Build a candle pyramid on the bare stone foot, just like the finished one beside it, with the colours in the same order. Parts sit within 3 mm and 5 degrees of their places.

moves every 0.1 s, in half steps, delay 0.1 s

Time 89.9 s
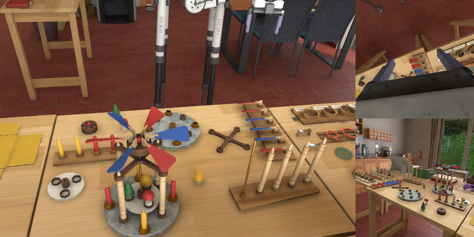C536 R589604548500600500600500500110e609575631

hold
B503498500
B510494500
B519488500
B528483500
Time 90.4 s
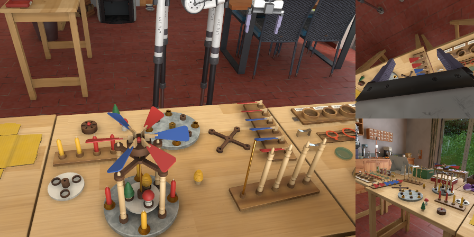C536 R586604544499600500600501500110e607575627

B537477500
B544473500
B550470500
B554467500
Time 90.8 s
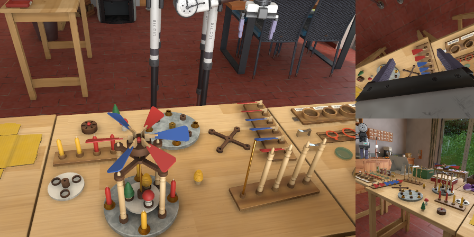C536 R575604526500600500600500500110e595575609

B556465500
B556465501
B555466501
B553468500
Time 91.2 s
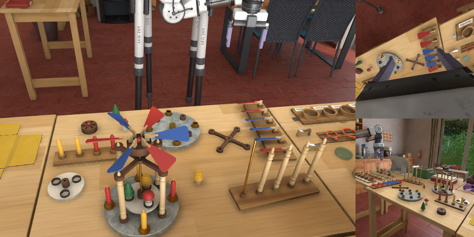C536 R560604501500600500600500500110e580575585

B548471500
B542474500
B535478500
B527483500
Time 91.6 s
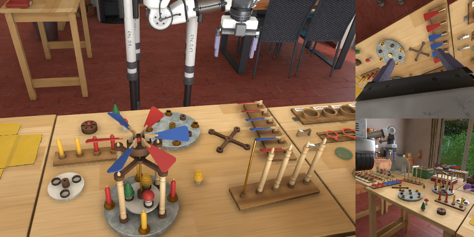C536 R548604482500600501600500500110e568575566

B518489500
B509495500
hold
hold
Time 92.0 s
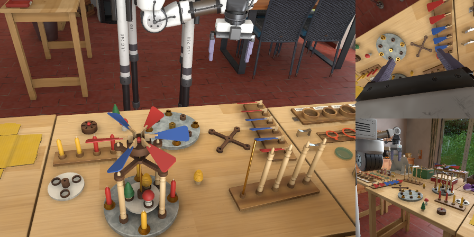C536 R545604477500600500600500500110e565575560

hold
hold
R479506489500498500460e495480496
R456512478500498500460e490462485
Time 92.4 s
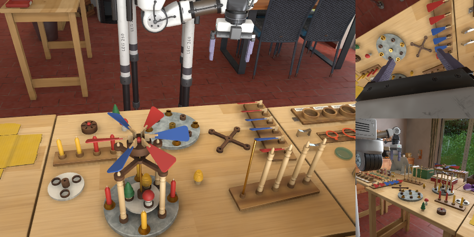C536 R544605477500600500600500501110e565574560

R432520467500496500460e492468465
R417526458500492500460
R407530454500490500460
R406532453498490501460
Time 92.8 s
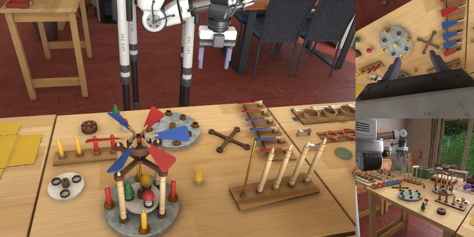C536 R526610468500600501600500506061e563569549

R407534454498490501467
R407534454500488500500
R407536454500486500500e479504414
R407538454498486501500e475512412
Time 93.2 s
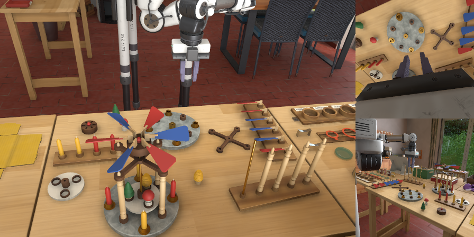C536 R506618458500600501599500515028e560568531

R408538456499488503500
R408538456498488501500
R408540456500486500500
R410542455500486500500
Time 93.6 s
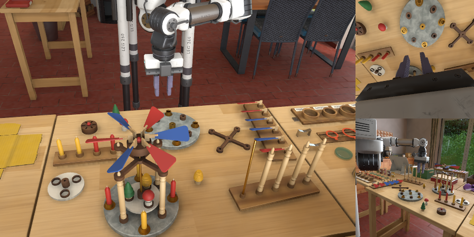C536 R486626449500600501597500525028e551569511

R410542455498488501500
R408542456498488501500
R410544455498488501500
R414546457498490501500
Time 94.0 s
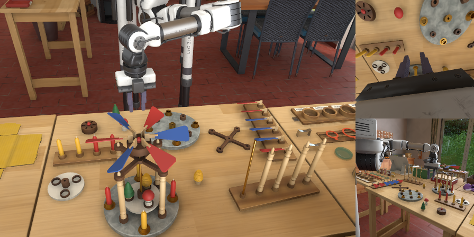C536 R466636439500600501594500534028e538573494

R422548462498492501500
R432546467500494500500
R457540477
R479534489498498501500
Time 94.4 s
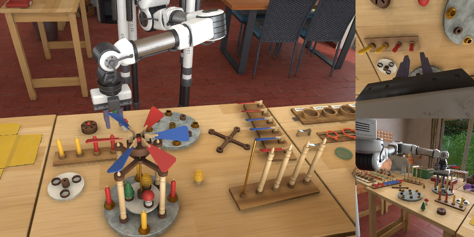C536 R452646433501600501593499538028e527578483

R493520497
hold
hold
hold
hold
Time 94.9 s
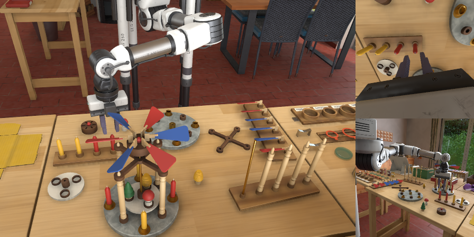C536 R451649432500600500592500538028e526579482

hold
R502498499
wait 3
R500506504
R500510507
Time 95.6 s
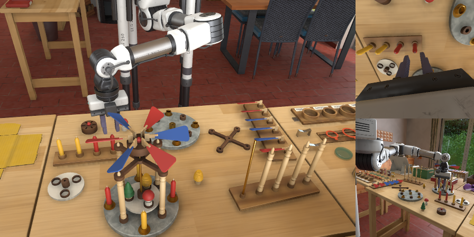C536 R451648432500600500592500538028e527579482

R500516504502500499500
R501522502
R500530500
R500532500
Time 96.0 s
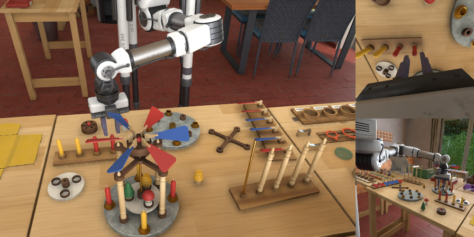C536 R451653433500600501592499538028e526581482

R500530500
R500528500
R500520500
R500512500500500500481
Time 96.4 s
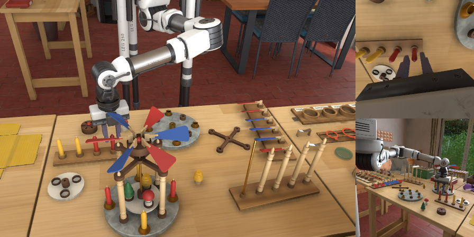C536 R451659433500600501592499538028e526584481

R500506500
hold
R500502500
hold
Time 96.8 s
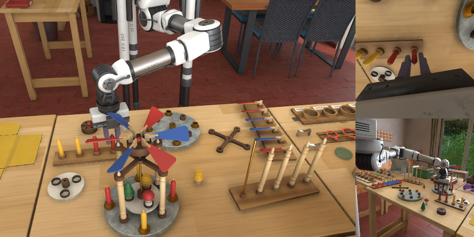C536 R451660433500600501592499538013e526585481

hold
hold
R500502500500500500495
R500502500500500500504
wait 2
R500484500
R501468502
R511460507
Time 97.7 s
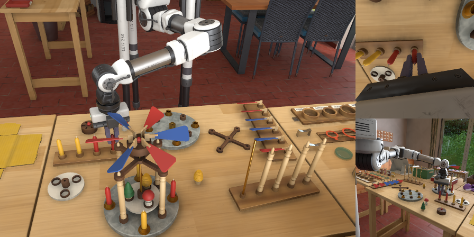C536 R451658433500600501592499538012e527583482

R526464515
R552472526
R574480539
R586486547
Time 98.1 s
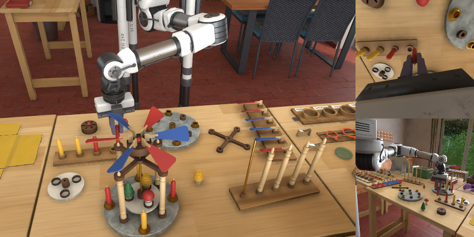C536 R459651437500600500592500538012e536579490

R588490549
R589494548
R591496547
R592496548
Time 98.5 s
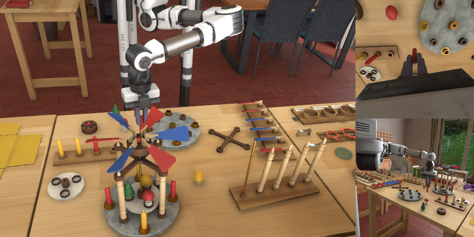C536 R479649448500600500592500538012e550577507

R590496550
R589498548
R589500548
R590502550
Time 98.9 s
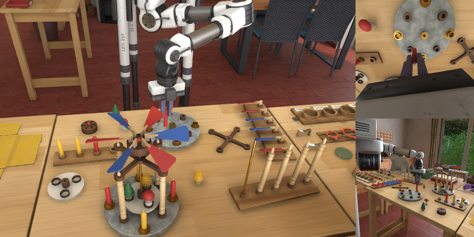C536 R498648458500600500592500538012e561576527

R589504548502500499500
R580508544
R568514537
R545520523
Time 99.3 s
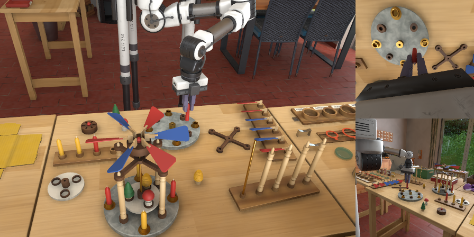C536 R517649468500600501592500538012e565577545

R524522511
R509514504
hold
hold
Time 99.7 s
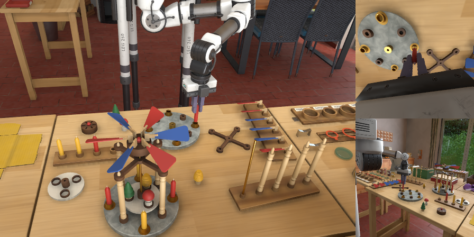C536 R522653471500600501592500538012e566579548

hold
hold
hold
R498500501
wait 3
R500502500
R499504498
R498506497
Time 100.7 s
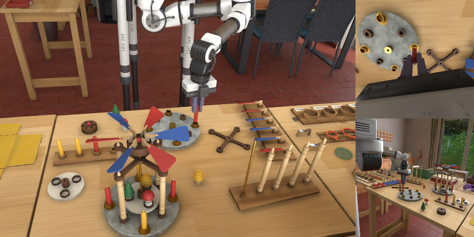C536 R521653471500600501592500538012e566579548

R499508498
R500510500
R500512500
R500512500
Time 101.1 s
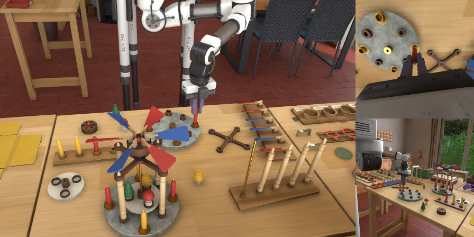C536 R521655470500600501592500538013e566580547

R500514500
R500512500
R500510500
R500508500
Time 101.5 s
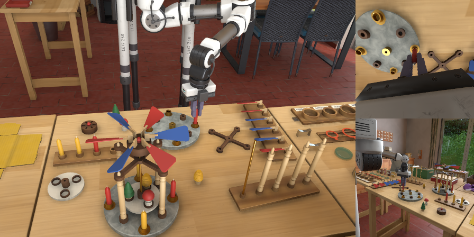C536 R521658470500600501592500538012e566581547

hold
hold
R500502500500500500511
hold
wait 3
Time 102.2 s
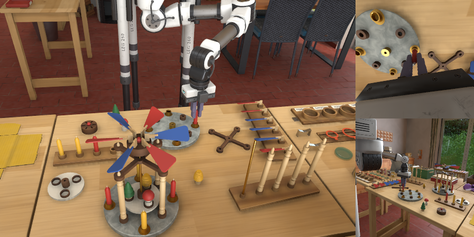C536 R521658470500600501592500538016e566582547

hold
R500496500
R500482500
R500466500
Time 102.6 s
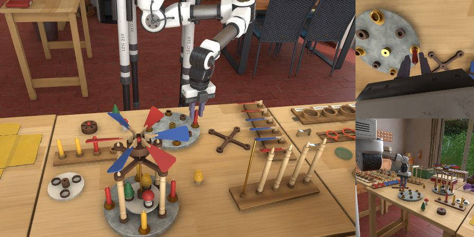C536 R521658470500600501592500538023e566581547

R500456500
R497456499
R483462492
R463468483500500500504
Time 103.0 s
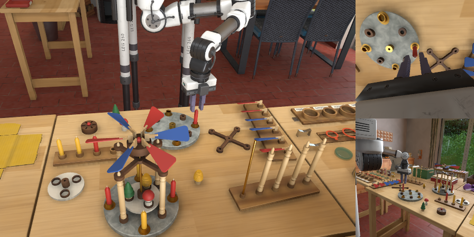C536 R521649470500600501592499538023e565576547

R438478473
R418486464
R408492459
R407496457
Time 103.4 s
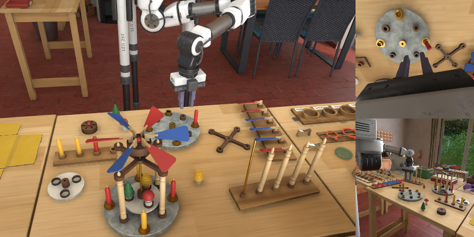C536 R506644464500600501592499538027e561573531

R405500458
R403502459
R404502456
R404502456
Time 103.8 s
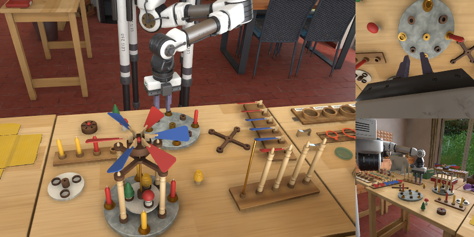C536 R485644455501600501592499538027e552573510

R405502458
R405502458
R405502458498500501500
R403502459
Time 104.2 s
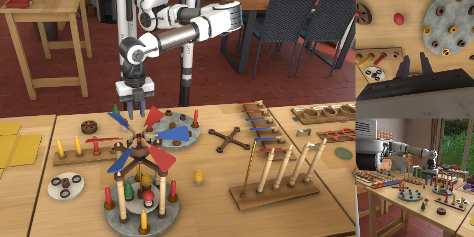C536 R464645445501600501592499538027e537574492

R405500458
R404502456
R405504458
R406504460499500503500
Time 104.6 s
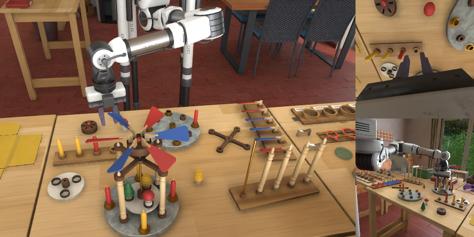C536 R443646436501600501592499538027e519576479

R414504462
R428508468
R450512477
R473514487
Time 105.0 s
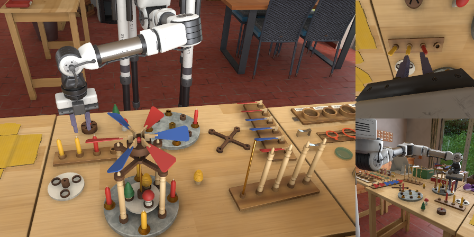C536 R426647429500600501592499538027e504579472

R490510495
hold
hold
hold
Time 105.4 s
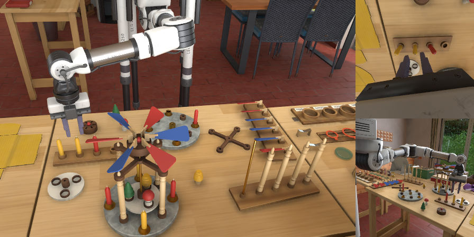C536 R424649428500600501592500538027e503580471

R500514500
R500528500499500498500
R500534500
R500534500
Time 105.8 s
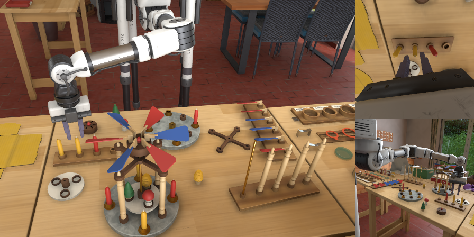C536 R424654428501600500592499538027e503582471

R500532500
R500528500
R501518502
R500510500500500500481
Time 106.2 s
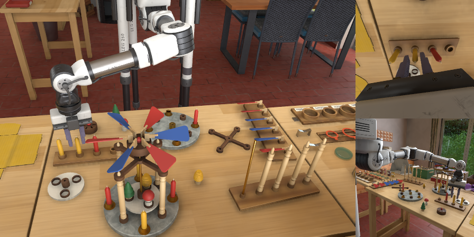C536 R424660428501600501592499538027e503585470

R502506499
R500504500
R500502500
hold
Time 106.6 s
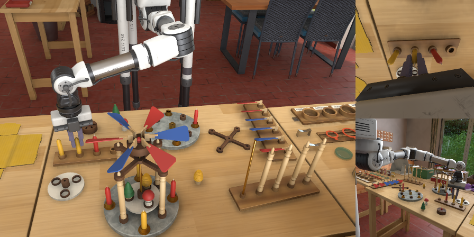C536 R424660428501600500592499538012e503585470

hold
R500500500500500500495
R500500500500500500504
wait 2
R500482500
R502466503
R511464517
R524470534
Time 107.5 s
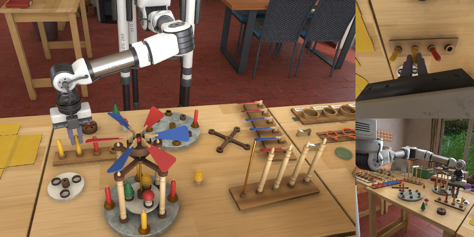C536 R424656428501600500592499538013e504582471

R541474557
R552474576
R559476583
R562478586
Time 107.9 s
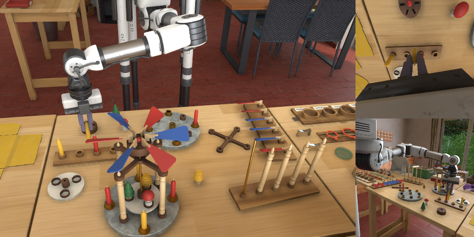C536 R434650442500600500592500538013e519576478

R564482587
R568484582
R575486578
R579488573
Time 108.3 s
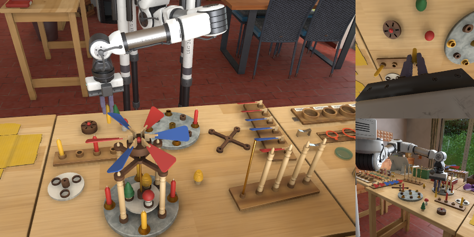C536 R448646460500600500592500538013e535572491

R585490567
R589494562
R593496557
R594500552
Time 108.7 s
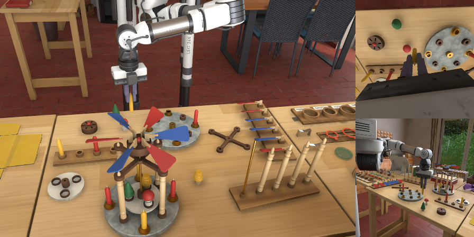C536 R467644474500600500592500538012e552570512

R596504548
R597512545
R587524540
R571536533
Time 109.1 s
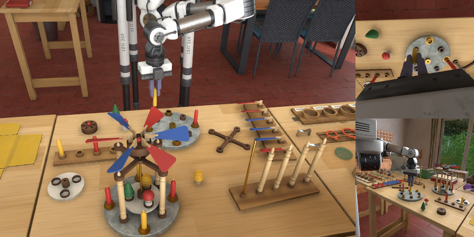C536 R487645484499600500592501538012e563574537

R543538520
R517534508
R504520502
hold
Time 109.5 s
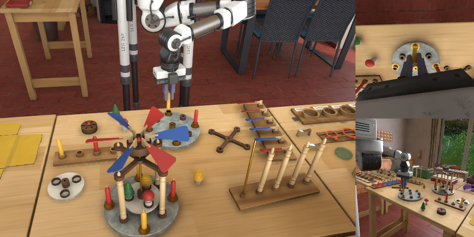C536 R495653488500600500592500538012e565577544

hold
R500500500
R502504499
R502508499
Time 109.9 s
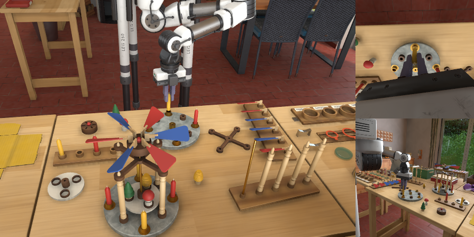C536 R495653488500600500592500538012e565577544

R502508499
R500510500
R500510500
R500510500
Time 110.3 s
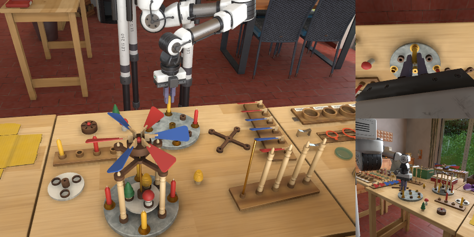C536 R496655488500600500592500538013e565578544

R500512500
R500512500
R500510500
R500510500
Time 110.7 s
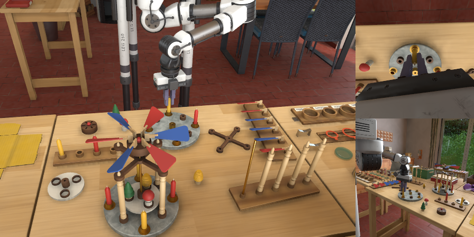C536 R496658488500600500592500538012e565579543

hold
hold
R500504500500500500511
hold
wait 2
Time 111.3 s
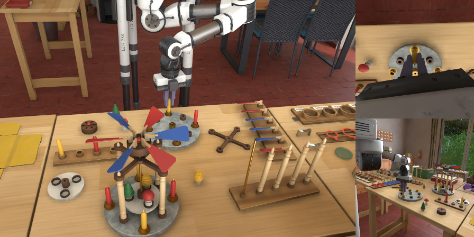C536 R496658488500600500592500538013e565580543

hold
hold
R500496500
R500482500
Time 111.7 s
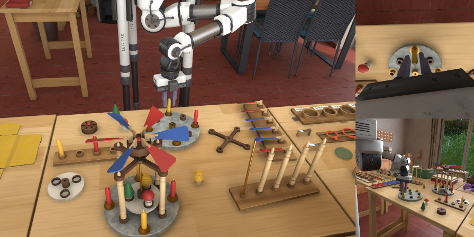C536 R496659488500600500592500538024e565580543

R500466500
R500456500
R497454499
R486460490
